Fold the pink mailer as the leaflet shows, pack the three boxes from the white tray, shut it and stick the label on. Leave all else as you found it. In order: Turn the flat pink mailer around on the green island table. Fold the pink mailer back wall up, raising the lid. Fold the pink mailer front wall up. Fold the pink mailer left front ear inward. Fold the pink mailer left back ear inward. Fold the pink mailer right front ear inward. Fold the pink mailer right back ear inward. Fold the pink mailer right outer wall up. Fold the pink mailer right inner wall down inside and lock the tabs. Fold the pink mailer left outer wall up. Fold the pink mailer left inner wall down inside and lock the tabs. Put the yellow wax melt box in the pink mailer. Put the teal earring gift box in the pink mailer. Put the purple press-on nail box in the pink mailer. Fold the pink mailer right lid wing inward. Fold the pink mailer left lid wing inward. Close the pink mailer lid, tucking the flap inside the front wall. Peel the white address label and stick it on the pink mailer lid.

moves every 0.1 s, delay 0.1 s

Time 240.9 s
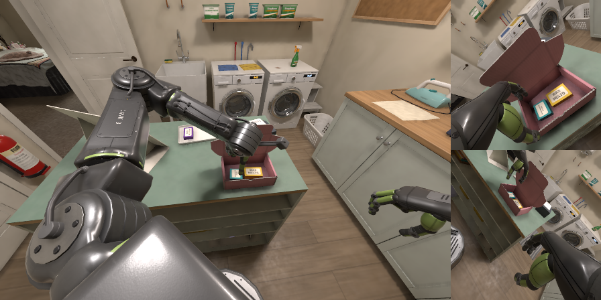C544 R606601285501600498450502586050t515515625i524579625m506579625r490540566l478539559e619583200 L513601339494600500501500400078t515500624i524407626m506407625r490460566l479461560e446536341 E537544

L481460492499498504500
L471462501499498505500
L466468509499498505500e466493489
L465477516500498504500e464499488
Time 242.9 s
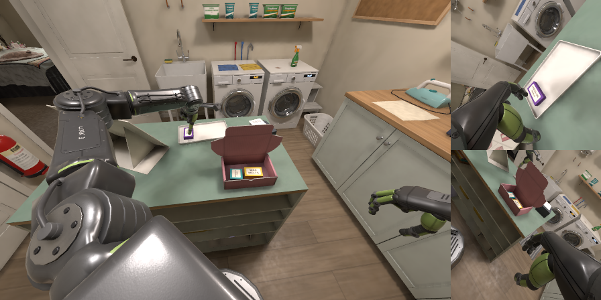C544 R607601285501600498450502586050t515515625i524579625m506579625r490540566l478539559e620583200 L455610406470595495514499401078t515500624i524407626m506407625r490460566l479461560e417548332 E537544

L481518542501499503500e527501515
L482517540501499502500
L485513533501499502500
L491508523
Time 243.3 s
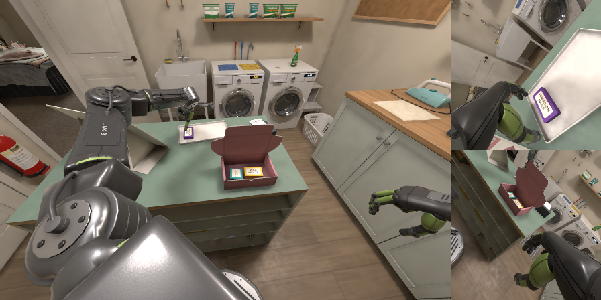C544 R607600285501600498450502586050t515515625i524579625m506579625r490540566l478539559e620583199 L445619424466594493516499401078t515500624i524407626m506407625r490460566l479461560e429550338 E537544

L496504513502500501500
hold
L501499499501500500500
hold
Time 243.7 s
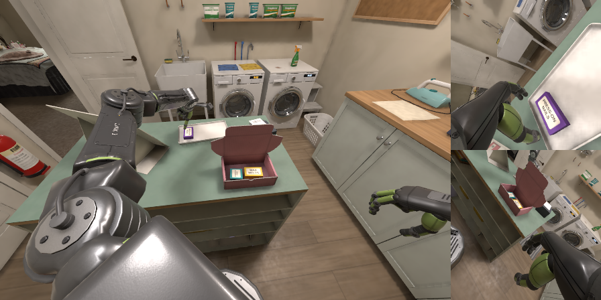C544 R607600285501600498450502586050t515515625i524579625m506579625r490540566l478539559e620583200 L445620427466594494516500401078t515500624i524407626m506407625r490460566l479461560e432551339 E537544

L501499499
L501498499
L501499499t500511499i500488499m500488500
L501502498t500513499i500487499m500487500
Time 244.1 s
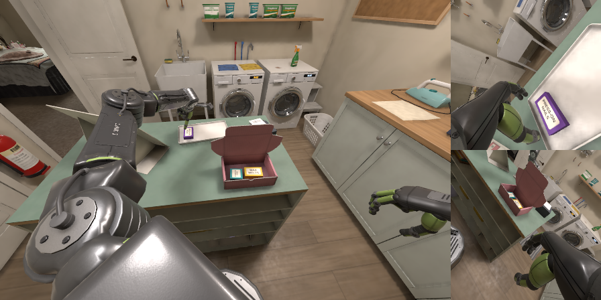C544 R607600285501600498450502586050t515515625i524579625m506579625r490540566l478539559e620583199 L445620427466594495516500401082t515502624i524404626m506405625r490460566l479461560e432551339 E537544

L501506498m500489500
L501508498
L501510498
L502511497500501500500
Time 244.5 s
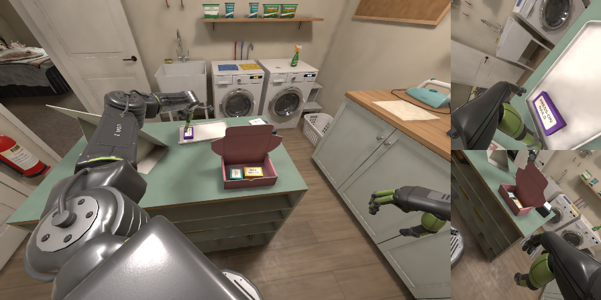C544 R607600285501600498450502586050t515515625i524579625m506579625r490540566l478539559e620583200 L445624427466594494516500401096t515512623i524395625m506394626r490460566l479461560e433553340 E537544

L502511497
L502511497
L501511498
L501511498
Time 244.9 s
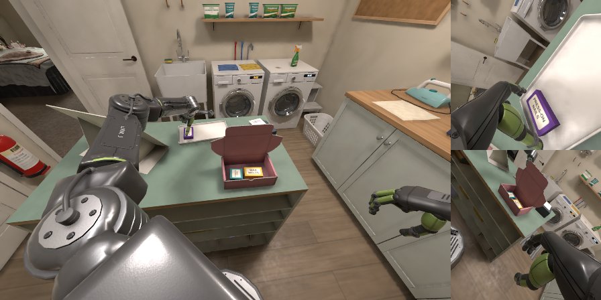C544 R607600285501600498450502586050t515515625i524579625m506579625r490540566l478539559e620583200 L446630426466594495515500401096t515512623i524395625m506394626r490460566l479461560e434555340 E537544

L501512498
L500512499
L500511499
L500508498e506504502
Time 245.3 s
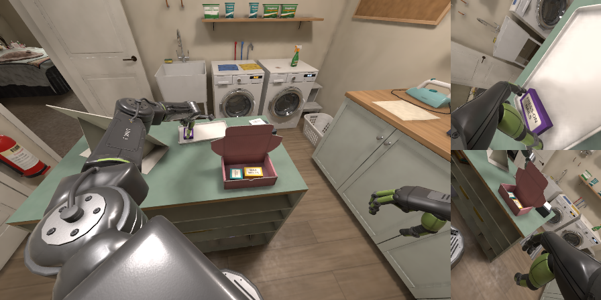C544 R607600285501600498450502586050t515515625i524579625m506579625r490540566l478539559e620583200 L446636426466594494515500401096t515512623i524395625m506394626r490460566l479461560e436558340 E537544

L501504498e505501501
Le504499501
hold
L500499498
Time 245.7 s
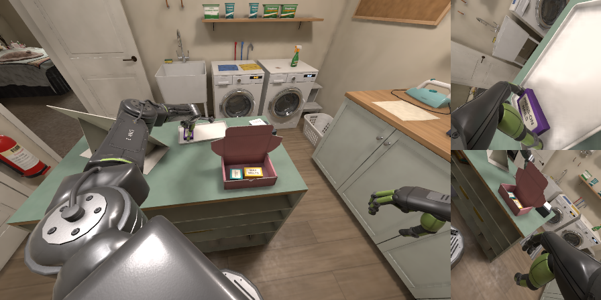C544 R606601285501600498450502586050t515515625i524579625m506579625r490540566l478539559e620583199 L446637426466594495516500401096t515512623i523395624m506394626r490460566l479461560e437558341 E537544

hold
Li501499500
hold
hold
L501498498
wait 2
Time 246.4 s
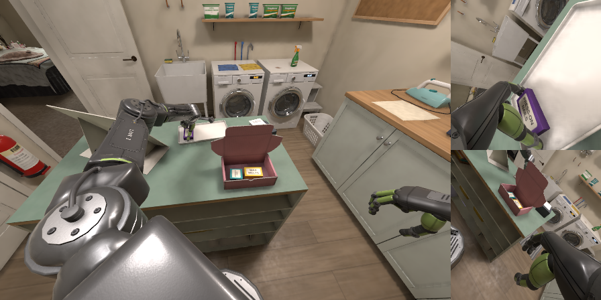C544 R607601285501600498450502586050t515515625i524579625m506579625r490540566l478539559e620583199 L446637426466594495515500401096t515512623i524394624m506394626r490460566l479461560e437558341 E537544

hold
Lt500498501i499502501m500501500
Lt500490502i499508502m500512500
Lt500491501i500508501
Lt501497501i500501500m500499500
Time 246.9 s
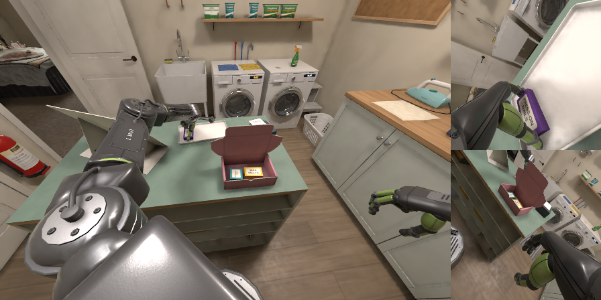C544 R606601285501600498450502586050t515515625i524579625m506579625r490540566l478539559e620583200 L446637426466594495515500401096t514513622i523398625m506402626r490460566l479461560e437558341 E537544

Lt502490504i501500500m500496500r500500499l500500498
Li500499500r500500497
Ll501500497
Lt501493502i499502501m500501500r500500497
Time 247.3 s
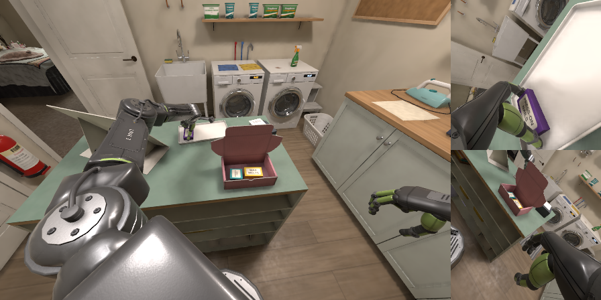C544 R607601285501600498450502586050t515515625i524579625m506579625r490540566l478539559e620583200 L446637426466594495515500401096t515508624i524395624m506398626r490460563l479461557e437558341 E537544

Lt500496501i499505501l500499498
hold
Li500504501r499499498l500499498
L499497498
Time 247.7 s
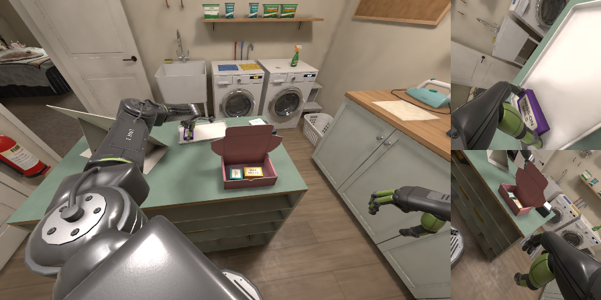C544 R607601285501600498450502586050t515515625i524579625m506579625r490540566l478539559e620583200 L446637426466594495515500401096t515511623i523397625m506399626r490460561l478460556e437558341 E537544

L499493498t500492502i501500500
L500485499
L500478499t500490503i500502501m500503500
L500474498t500490502i500505501m500504500
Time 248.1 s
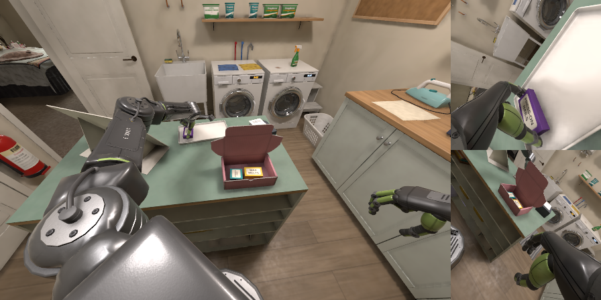C544 R606601285501600498450502586050t515515625i524579625m506579625r490540566l478539559e620583199 L446632426466594495515500401095t515508624i524397625m506399626r490459560l479459555e435556340 E537544

L500473498
L501477498t500488503i500506502m500505501r500499498l500500499
L501484499t501487503m500506500l500500498
L500491499t500486503i500508502m500508500r500499498
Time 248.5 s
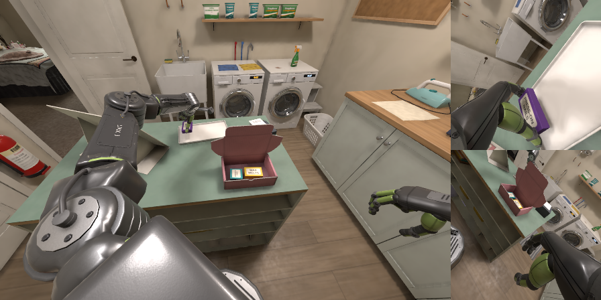C544 R607601285501600498450502586050t515515625i524579625m506579625r490540566l478539559e620583200 L446623426466594495515500401094t515506625i524397625m506399625r490458559l478459553e432552339 E537544

hold
Lt500486503r500499498l500499498
L500498498
hold
